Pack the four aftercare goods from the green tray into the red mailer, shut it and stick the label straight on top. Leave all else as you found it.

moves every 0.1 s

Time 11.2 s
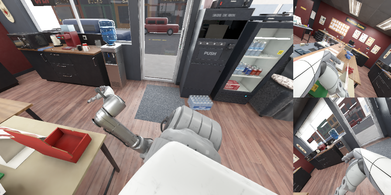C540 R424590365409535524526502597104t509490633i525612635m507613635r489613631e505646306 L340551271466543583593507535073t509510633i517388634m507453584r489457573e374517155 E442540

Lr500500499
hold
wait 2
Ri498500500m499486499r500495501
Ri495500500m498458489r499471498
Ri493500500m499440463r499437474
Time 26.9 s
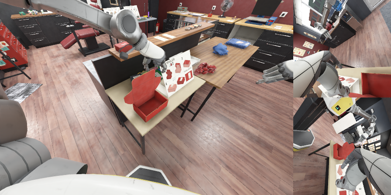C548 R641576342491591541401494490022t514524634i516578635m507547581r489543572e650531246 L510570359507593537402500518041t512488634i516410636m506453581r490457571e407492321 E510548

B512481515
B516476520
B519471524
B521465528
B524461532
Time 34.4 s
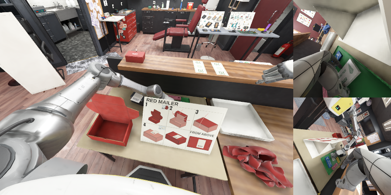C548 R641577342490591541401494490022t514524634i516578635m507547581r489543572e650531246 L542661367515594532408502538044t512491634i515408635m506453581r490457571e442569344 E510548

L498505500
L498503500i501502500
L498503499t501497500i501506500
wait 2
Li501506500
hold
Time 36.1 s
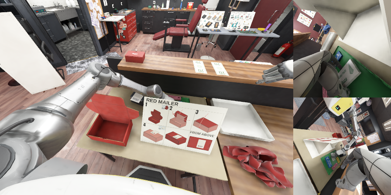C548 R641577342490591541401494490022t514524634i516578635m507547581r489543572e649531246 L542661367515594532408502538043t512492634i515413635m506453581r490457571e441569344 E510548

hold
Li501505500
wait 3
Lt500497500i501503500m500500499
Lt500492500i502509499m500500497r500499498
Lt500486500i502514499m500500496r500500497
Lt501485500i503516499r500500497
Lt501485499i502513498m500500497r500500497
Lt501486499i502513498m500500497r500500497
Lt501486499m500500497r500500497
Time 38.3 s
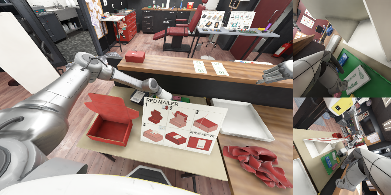C548 R641577342490591541401494490022t514524634i516578635m507547581r489543572e649531245 L535646367518593532408505538013t515472632i517434632m507452568r489453560e432559345 E510548

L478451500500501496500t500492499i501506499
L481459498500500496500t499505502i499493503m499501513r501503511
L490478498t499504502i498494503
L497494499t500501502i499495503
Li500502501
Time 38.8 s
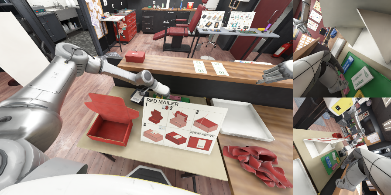C548 R641577342490591541401494490022t514524634i516578635m507547581r489543572e650531246 L530633367522592532408509538013t515471634i517431635m506453580r490456571e422549344 E510548

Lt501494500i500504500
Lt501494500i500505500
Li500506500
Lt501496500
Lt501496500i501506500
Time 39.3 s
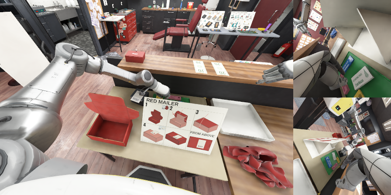C548 R641577342490591541401494490022t514524634i516578635m507547581r489543572e650531245 L530633367522592532408509538002t516464634i517438636m506453580r490456571e422549344 E510548

Li501506500
Lt501496501i501506500
Lt500499500i500502500
L493506497498502501500t500503500i499492499
L485515494495504503500t499507500i498487500
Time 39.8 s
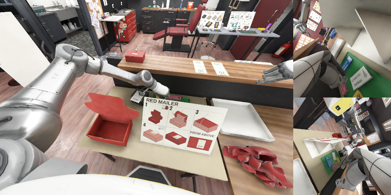C548 R641577342490591541401494490022t514524634i516578635m507547581r489543572e649531246 L528635367522593530409508540000t516462634i518441636m506453581r490456571e421550344 E510548

L482519488493505506500t498510500i498485499
L484515481492505508500t498511500i499486500
L496516482493504508500t498511500i499488500
L510519491496502507500t498511499i500488500
L513516498498500505500t498511500i500488500
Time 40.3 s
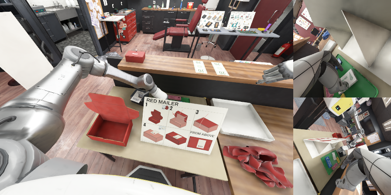C548 R641577342490591541401494490022t514524634i516578635m507547581r489543572e650531246 L526645360511598518411502545026t514478634i516420635m506453581r490456571e426553345 E510548

Lt498512500i500488500
Lt498511500i500490500
hold
hold
hold
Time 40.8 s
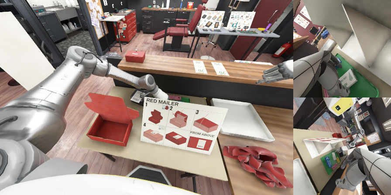C548 R641577342490591541401494490022t514524634i516578635m507547581r489543572e650531245 L527646360510598518411501545044t512490634i516408635m506453581r490456571e429553345 E510548

hold
L500499499
L500499499
hold
hold
L506506505
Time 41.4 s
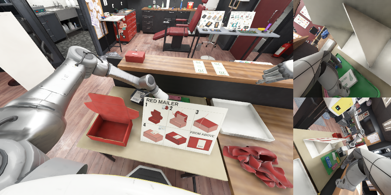C548 R641577342490591541401494490022t514524634i516578635m507547581r489543572e649531245 L527646360510598518411501545044t512491634i516408635m506453581r490456571e429553345 E510548

L512513511
L516517513
L515516513501501499500
L512516510
L508515508
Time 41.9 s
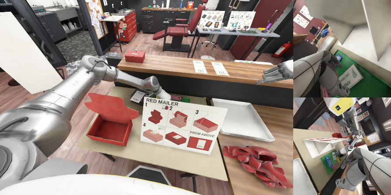C548 R641577342490591541401494490022t514524634i516578635m507547581r489543572e649531245 L534654366511598518411501546044t512491634i516408635m506453581r490456571e438563344 E510548

L504514504
L502513501
L500513499
L499512499
L498507499500500500500
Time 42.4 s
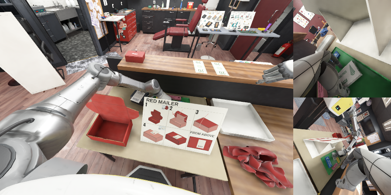C548 R641577342490591541401494490022t514524634i516578635m507547581r489543572e649531245 L536661368511598518411502546044t512491634i516408635m506453581r490456571e441570344 E510548

L498505499t500498500i500502500
Lt501495500i500505500
Li500505500
Lt501496500i500506500
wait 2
Lt500501500
Li501506500
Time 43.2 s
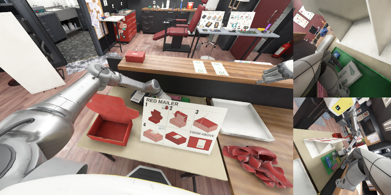C548 R641577342490591541401494490022t514524634i516578635m507547581r489543572e649531246 L536661368511598518411502546045t512492634i515410635m506453581r490456571e441570344 E510548

hold
hold
Li501506500
L497505500
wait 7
Lt500496500i501504500m500500499
Lt500490500i501510500m500500497r500500498
Lt501485500i502515499r500500497
Lt501485500i502516499m500500496r500500497
Lt501485499i502514498m501500497r500500497
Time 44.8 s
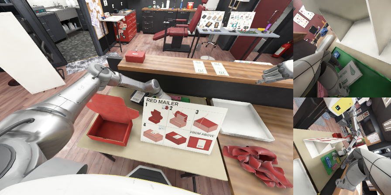C548 R641577342490591541401494490022t514524634i516578635m507547581r489543572e650531246 L536661369511598518411501545035t512488634i516420635m506453577r490456568e441570344 E510548

Lt501485499i502511499m501500497r500500497
Lt501485499m500500497r500500497
Lt501485499i502512499m500500497r500500497
L498505498t501484498i501513498m500500497r500499497
L496503497t501483498m500500497r500499497
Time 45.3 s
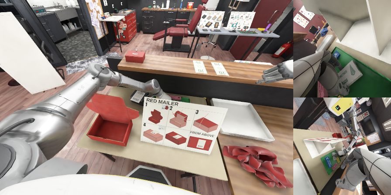C548 R641577342490591541401494490022t514524634i516578635m507547581r489543572e650531246 L536661368511598518411502546034t512487634i516421635m507453572r490456563e441570344 E510548

L494499495t501483498m500500497r500499497
L491494494500500500500t501484499m500500497
L489488494t501485499m500499498r499499498
L486480493501499500500t501485498m500499498r499498499
L481475493501498500500t501485498
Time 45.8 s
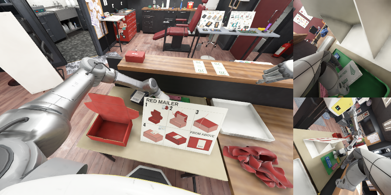C548 R641577342490591541401494490022t514524634i516578635m507547581r489543572e649531245 L531655365511598519410501545034t513486634i516420635m507452568r489454560e435564344 E510548

L474468493502497499500t501485498
L468463493502496499500t501485498
L464459494502496499500t501485498i502514497
L462457495502496499500t501485498
L462456495502496499500t501485498
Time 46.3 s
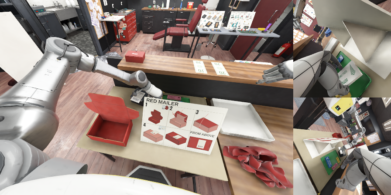C548 R641577342490591541401494490022t514524634i516578635m507547581r489543572e650531245 L514635363511596525407501538034t513486634i516420635m507452568r489453560e417545342 E510548

L462456494502495500500t500485498
L463456494502496500500t500485498
L464455493501496500500t500485498
L464454492500496500500t500485499
L465454490499497501500t500485499
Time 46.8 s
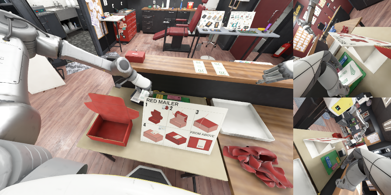C548 R641577342490591541401494490022t514524634i516578635m507547581r489543572e650531245 L495612360510595529405501530034t513486634i517420635m507452568r489453560e398524332 E510548

L466455487499498501500t500485499
L467455485498498502500t500484498
L467455483498498502500t500484498
L468456480497498502500t500484498
L467459474496499502500t500484498
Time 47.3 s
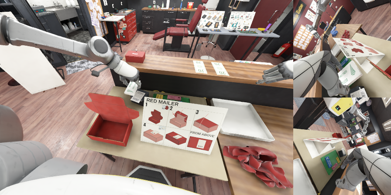C548 R641577342490591541401494490022t514524634i516578635m507547581r489543572e650531246 L479589351507596527404500527034t513486634i517420635m507452568r489453560e381509314 E510548

L467463470496499502500t500484498
L467469465496498502500t500484498
L467477460495498502500t500485498
L467487456495498502500t500485498
L467497455495498502500t500485498
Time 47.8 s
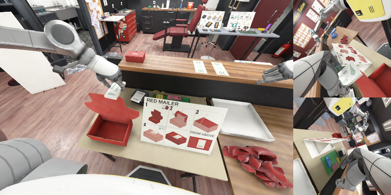C548 R641577342490591541401494490022t514524634i516578635m507547581r489543572e650531246 L462577331504598521403499524034t513486634i517420635m507452568r489453560e365508291 E510548

L469511456496498501500t501484498
L472524460496498501500t501484498
L476538470497498500500t501485498
L481548480498498500500t501485498
L487553489t501485498
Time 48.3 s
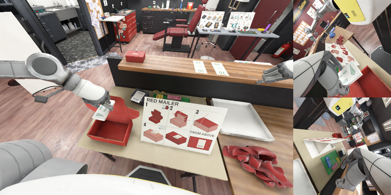C548 R642577342490591541401494490022t514524634i516578635m507547581r489543572e650531247 L450595316504598517402500520034t513486634i517420635m507452568r489453560e354519274 E510548

L491555496500499500500t501485498e500510514
L494556501501500499500t501485499
L495556503502500499500t501485499
L496556505t501485499
L497554506502499499500t501484498
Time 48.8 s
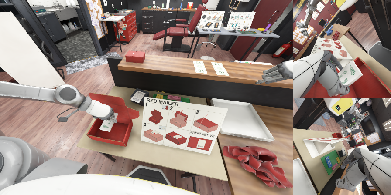C548 R642577342490591541401494490022t514524634i516578635m507547581r489543572e650531246 L448625317504598518402501520034t513486634i517420635m507452568r489453560e356526286 E510548

L498550505t501484498
L499542503502500499500t501484498
L499524502t501485498
L499508501t501485498
Lt501485498
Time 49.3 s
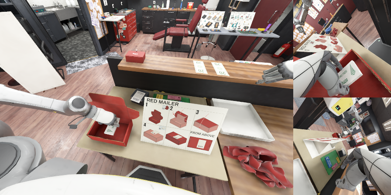C548 R641577342490591541401494490022t514524634i516578635m507547581r489543572e650531246 L447639318506598520402502519034t513486634i517420635m507452568r489453560e358536294 E510548

Lt501485498
Lt501485498
L500499499t501485498
L501506499t501485499
L502517499501498501500t501485499
L502527499t501485499
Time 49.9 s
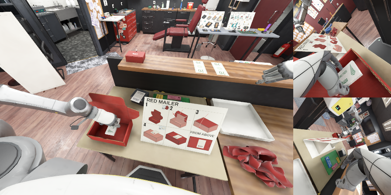C548 R642577342490591541401494490022t514524634i516578635m507547581r489543572e650531246 L448643319505598521402501518034t513486634i517420635m507452568r489453560e359538297 E510548

L501532499t501484498
L500532499t501484498
L499528499t501484498
L499523499t501485498
L499517499t501485498
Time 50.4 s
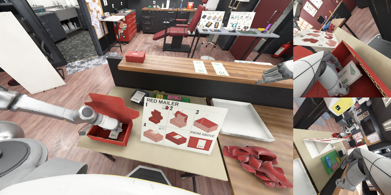C548 R642577342490591541401494490022t514524634i516578635m507547581r489543572e650531246 L448658318504598521402501518034t513486634i517420635m507452568r489453560e360551301 E510548

L499510499t501492499i501507499
Lt500500501i500500501
Lt500501500i500499500
L500499499
Lt500500499i500500499
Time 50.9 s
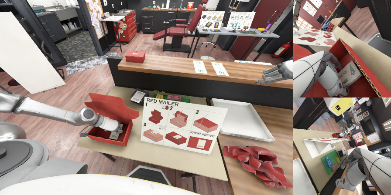C548 R642577342490591541401494490022t514524634i516578635m507547581r489543572e650531246 L448661318504598521402501518037t512488634i517418635m507452568r489453560e360553301 E510548

Lt500501500i500499500
Lt499504500i500495500m500500501
Lt499506500i500489500m500501506r500502505
Lt500503500i500491500m500502508r500501505
Lt500500499m500502508r500501506
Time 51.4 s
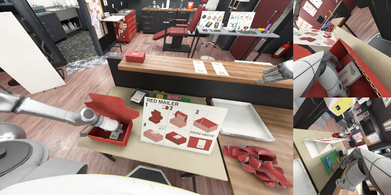C548 R641577342490591541401494490022t514524634i516578635m507547581r489543572e650531246 L448661318504598521402501518046t511493634i517408635m507453574r489455565e360553301 E510548

Lt501498500m500500506r500501506
Lm500499504
Lt500499500m500499503r501502504
Lt500499500
hold
L500491500
